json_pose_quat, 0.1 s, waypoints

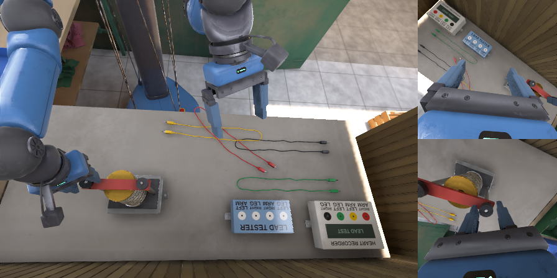R 680 -223 264, 0 0 -100, 21 -98 0, 41. L 685 140 425, 58 10 -81, 18 -98 1, 94. Camera 835 -9 780, -33 20 -92, 29 95 10
{"right": {"position": [0.680, -0.223, 0.264], "rotation": [0.001, -0.994, -0.106, -0.002], "gripper": 0.041}, "left": {"position": [0.685, 0.140, 0.425], "rotation": [0.025, -0.947, -0.088, -0.309], "gripper": 0.094}}

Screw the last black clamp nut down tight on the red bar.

{"right": {"position": [0.680, -0.223, 0.265], "rotation": [0.002, -0.916, -0.401, -0.001]}, "left": {"position": [0.684, 0.141, 0.424], "rotation": [0.025, -0.947, -0.086, -0.310]}}
